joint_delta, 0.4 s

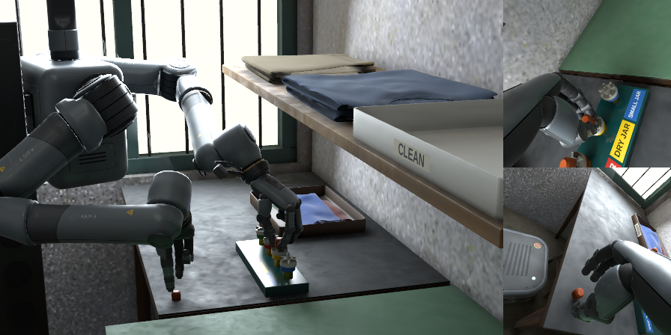R joints -63 4 42 138 -99 96 84, 129 -318 50, 0 -2 -100, 52 85 -2, 46, tips 16 16 124, 26 78 124, 6 78 124, -13 40 66. L joints 92 1 -94 91 50 -51 74, 370 -323 79, -3 0 -100, -58 81 2, 6, tips 16 -35 123, 24 -57 124, 6 -58 124, -14 -43 56. Torso joints 565. Base. Camera -443 -1588 633, 49 83 -26, 86 -51 -1

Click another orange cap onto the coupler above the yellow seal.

R499499500500500500499499t500500500i500501500m500501500r500500500 L503499502501508495496494t506463481i498519492m500518490r500500500 B500500500
